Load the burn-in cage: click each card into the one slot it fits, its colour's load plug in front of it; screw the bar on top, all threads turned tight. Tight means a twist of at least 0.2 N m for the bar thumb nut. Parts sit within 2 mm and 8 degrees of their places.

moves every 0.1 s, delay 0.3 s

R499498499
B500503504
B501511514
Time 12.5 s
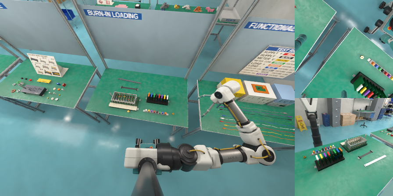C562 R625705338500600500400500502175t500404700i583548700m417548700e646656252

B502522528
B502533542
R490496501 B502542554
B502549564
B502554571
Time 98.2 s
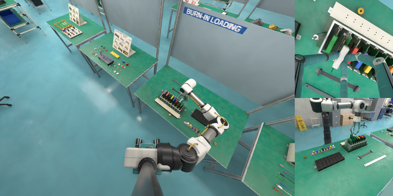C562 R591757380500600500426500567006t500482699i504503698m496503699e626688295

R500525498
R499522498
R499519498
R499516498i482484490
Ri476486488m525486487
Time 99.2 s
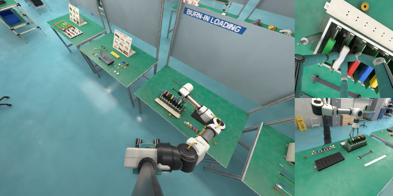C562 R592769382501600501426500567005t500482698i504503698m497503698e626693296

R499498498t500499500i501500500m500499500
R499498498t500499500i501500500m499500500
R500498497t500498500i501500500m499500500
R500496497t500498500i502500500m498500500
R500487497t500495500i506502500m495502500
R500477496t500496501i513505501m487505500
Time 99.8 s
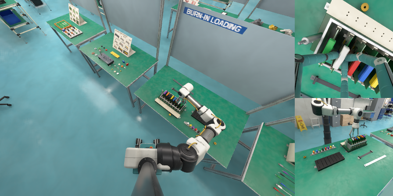C562 R591768380500600500426500567010t500480698i506505698m495505699e625692295

R503465491500498499500i514505501m485506500e510483495
R506462481500495499500i507503500m492503500
R513470464500490500500t500501500i500501500m499501500
R521482448500486500500t500503500
R528492433499482500500t500504501
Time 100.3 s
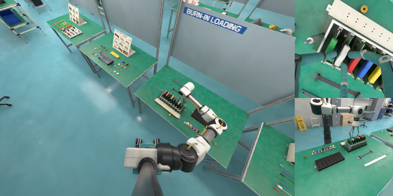C562 R592761378501600500425500566033t500475699i520511699m481511699e628687292

R531496426499480501500
R532498423499479501500
R531499423499479501500
R529501427499480500500
R525506435499482500500
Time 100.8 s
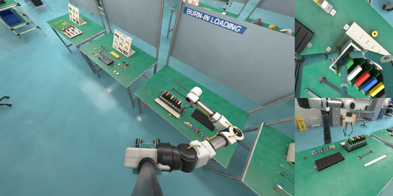C562 R603755354501600501412500547029t500479700i518511699m482511699e642674267

R518520452499487500500
R512536469500491500500
R505555484
R502568493
R499569498
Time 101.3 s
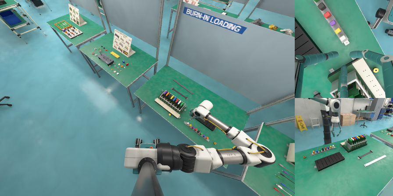C562 R614759328500600500402500522029t500479700i518511699m482511699e646656247

R499561499500500500500
R499546499
R499532498
R499517499
hold
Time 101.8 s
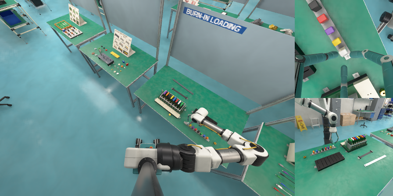C562 R615786325500600500402500519029t500479700i518511699m482511699e645668252

hold
hold
Rt500504500i498499501m501499501
Rt500506500i496498501m503498501
Rt500506500i496497500m504497500
Rt500506500i494496500m505497500
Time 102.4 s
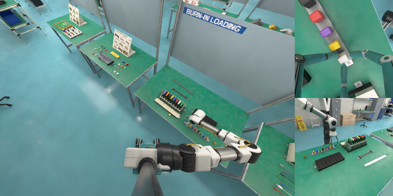C562 R616793325500600500402500519029t500479700i518511699m482511699e645670253

Rt500506500i495497500m505497500
Rt500502499i498499499m501499499
Rt500510496i488493494m512493495
Rt500519492i477486489m523486489
R499498499t500525489i470482484m531482484
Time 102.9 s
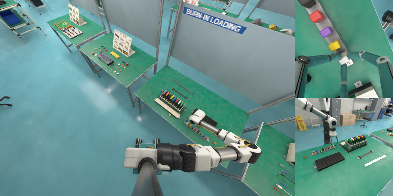C562 R616793325500600500402500519016t500487700i513508701m486508700e645670253

R499490499i471483486m530482485
R498479499t500523491m530481485
R496465501t500522491
R492457504m529480485
R483460513
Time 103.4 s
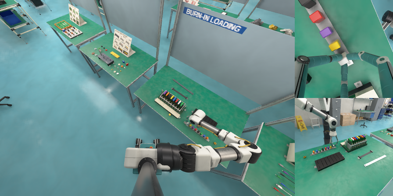C562 R616791325500600500402500519012t500490698i510507698m488509699e645669252

R472470523
R458484536e494529531
R449492545
R442497550
R440498551
